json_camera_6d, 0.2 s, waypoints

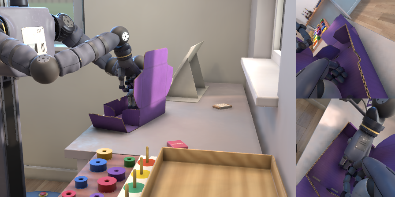R -90 -21 1421, -10 99 -14, 45 17 88, 0, tips 17 43 104, 20 54 107, 6 44 62, -10 43 56, -22 42 50. L -47 59 1538, 17 97 16, 28 -20 94, 39, tips 13 -24 123, 19 -81 125, 4 -75 125, -13 -76 122, -27 -78 109. Base. Camera 436, 0 -97 -24
{"right": {"position": [-0.090, -0.021, 1.421], "rotation": [-0.886, -0.024, 0.464, 0.454, 0.165, 0.876], "gripper": 0.000, "thumb": [0.017, 0.043, 0.104], "index": [0.020, 0.054, 0.107], "middle": [0.006, 0.044, 0.062], "ring": [-0.010, 0.043, 0.056], "little": [-0.022, 0.042, 0.050]}, "left": {"position": [-0.047, 0.059, 1.538], "rotation": [-0.946, 0.115, 0.303, 0.276, -0.202, 0.940], "gripper": 0.039, "thumb": [0.013, -0.024, 0.123], "index": [0.019, -0.081, 0.125], "middle": [0.004, -0.075, 0.125], "ring": [-0.013, -0.076, 0.122], "little": [-0.027, -0.078, 0.109]}, "base": [0.000, 0.000, 0.000]}

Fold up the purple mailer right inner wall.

{"right": {"position": [-0.093, -0.017, 1.411], "rotation": [-0.888, -0.024, 0.459, 0.453, 0.125, 0.883], "gripper": 0.000, "thumb": [0.018, 0.041, 0.105], "index": [0.020, 0.055, 0.107], "middle": [0.006, 0.045, 0.064], "ring": [-0.010, 0.043, 0.058], "little": [-0.022, 0.041, 0.052]}, "left": {"position": [-0.048, 0.076, 1.546], "rotation": [-0.946, 0.094, 0.310, 0.283, -0.224, 0.933], "gripper": 0.036, "thumb": [0.016, -0.026, 0.123], "index": [0.021, -0.076, 0.125], "middle": [0.004, -0.074, 0.125], "ring": [-0.013, -0.076, 0.122], "little": [-0.027, -0.077, 0.109]}, "base": [0.000, 0.000, 0.000]}
